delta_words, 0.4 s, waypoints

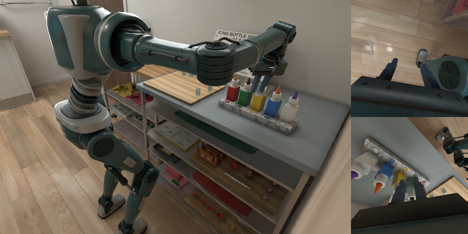R 316 301 694, -4 97 24, -99 -1 -12, 23. L -450 847 1082, 0 100 -1, 71 0 -71, 61. Base. Camera 1309, 1 53 85, 100 -1 0

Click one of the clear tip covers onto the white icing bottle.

R right 90 up 26 near 26 cw 12 close 10 L right 0
